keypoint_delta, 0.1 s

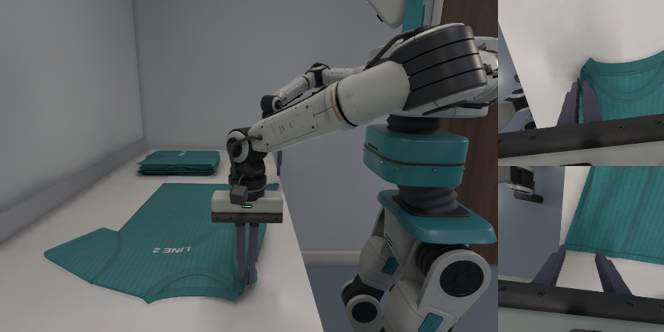R 80 338 1171, 0 100 0, -100 0 2, 58. L -2 367 551, 0 100 0, -100 0 1, 8. Base. Camera 399, 0 26 97, 100 -1 0

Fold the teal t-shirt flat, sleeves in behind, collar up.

R479500498515500500485500500 L500500500496501500505501500 B500500500
